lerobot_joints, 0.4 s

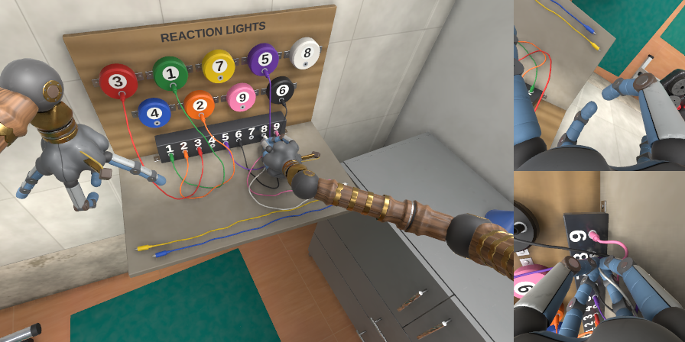R joints 46 45 -95 93 -22 -52 -59, 883 -149 39, 94 0 -33, -23 71 -66, 1, tips 0 -10 179, 9 1 179, 1 10 180, -11 2 180. L joints 60 83 -81 101 85 -99 29, 678 365 235, 0 0 -100, -98 19 0, 20, tips 0 20 163, 146 0 157, -1 -20 163, -146 0 157. Torso joints 394. Base. Camera 169 184 821, 60 -24 -77, -33 -94 4
{"right_j1.pos": 45.7, "right_j2.pos": 44.7, "right_j3.pos": -94.9, "right_j4.pos": 93.0, "right_j5.pos": -22.2, "right_j6.pos": -52.0, "right_j7.pos": -59.2, "right_grip.pos": 0, "right_thumb_x.pos": 0.0, "right_thumb_y.pos": -10.3, "right_thumb_z.pos": 179.0, "right_index_x.pos": 9.4, "right_index_y.pos": 1.5, "right_index_z.pos": 179.1, "right_middle_x.pos": 0.6, "right_middle_y.pos": 10.3, "right_middle_z.pos": 180.4, "right_ring_x.pos": -11.1, "right_ring_y.pos": 1.6, "right_ring_z.pos": 180.0, "left_j1.pos": 60.2, "left_j2.pos": 83.4, "left_j3.pos": -81.4, "left_j4.pos": 100.7, "left_j5.pos": 85.4, "left_j6.pos": -99.3, "left_j7.pos": 28.8, "left_grip.pos": 10, "left_thumb_x.pos": 0.0, "left_thumb_y.pos": 19.7, "left_thumb_z.pos": 162.7, "left_index_x.pos": 145.8, "left_index_y.pos": 0.0, "left_index_z.pos": 157.1, "left_middle_x.pos": -0.5, "left_middle_y.pos": -19.6, "left_middle_z.pos": 162.6, "left_ring_x.pos": -146.4, "left_ring_y.pos": 0.1, "left_ring_z.pos": 157.0, "t1.pos": 394.1, "forward.pos": 0.0, "left.pos": 0.0, "turn_left.pos": 0.0}

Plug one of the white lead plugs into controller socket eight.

{"right_j1.pos": 46.3, "right_j2.pos": 44.2, "right_j3.pos": -95.4, "right_j4.pos": 95.2, "right_j5.pos": -22.3, "right_j6.pos": -53.9, "right_j7.pos": -60.0, "right_grip.pos": 0, "right_thumb_x.pos": 0.0, "right_thumb_y.pos": -2.6, "right_thumb_z.pos": 174.3, "right_index_x.pos": -2.6, "right_index_y.pos": 0.1, "right_index_z.pos": 172.2, "right_middle_x.pos": -0.4, "right_middle_y.pos": -5.0, "right_middle_z.pos": 172.4, "right_ring_x.pos": 1.8, "right_ring_y.pos": 0.2, "right_ring_z.pos": 172.1, "left_j1.pos": 60.6, "left_j2.pos": 83.4, "left_j3.pos": -81.3, "left_j4.pos": 101.2, "left_j5.pos": 85.5, "left_j6.pos": -99.4, "left_j7.pos": 29.0, "left_grip.pos": 10, "left_thumb_x.pos": 0.0, "left_thumb_y.pos": 19.7, "left_thumb_z.pos": 162.7, "left_index_x.pos": 145.9, "left_index_y.pos": 0.0, "left_index_z.pos": 157.0, "left_middle_x.pos": -0.5, "left_middle_y.pos": -19.7, "left_middle_z.pos": 162.5, "left_ring_x.pos": -146.7, "left_ring_y.pos": 0.1, "left_ring_z.pos": 156.7, "t1.pos": 394.1, "forward.pos": 0.7, "left.pos": -0.1, "turn_left.pos": 0.0}
